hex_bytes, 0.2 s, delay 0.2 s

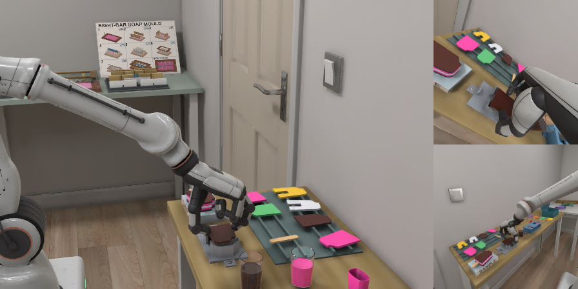R 9 624 1166, 4 100 -8, 97 -2 24, 30, tips 22 31 157, 23 101 157, 9 63 89, -14 60 80, -31 59 73. Base. Camera 1538, 0 33 95, 100 0 0

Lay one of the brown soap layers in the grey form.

80180985080683F801E40800800800800800800800800800800800800800800800800800800
